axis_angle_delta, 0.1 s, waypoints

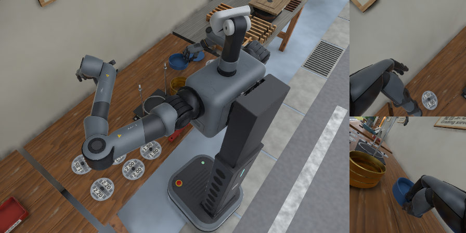R 577 -334 99, 18 31 -93, 47 81 36, 0, tips 17 36 123, 24 52 125, 6 52 123, -14 57 120. L 517 328 400, 0 -1 -100, -100 0 0, 96, tips 17 13 122, 29 -106 123, 6 -107 125, -18 -107 121. Base. Camera -328 583 1274, 43 -38 -82, -66 -75 0

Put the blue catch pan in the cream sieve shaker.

right position: 0.0 0.0 0.9; rotation: 0.68 -0.62 -0.39 0.3; thumb: 0.5 3.5 -1.8; index: -0.2 -2.4 -1.2; middle: 0.0 -0.7 -0.4; ring: 0.1 -0.6 -0.3
left position: 0.0 0.0 0.8; rotation: 0.13 0.16 0.98 0.5; thumb: 0.0 0.0 0.0; index: 0.0 0.0 0.0; middle: 0.0 0.0 0.0; ring: 0.0 0.0 0.0
base: 0.0 0.0 0.0
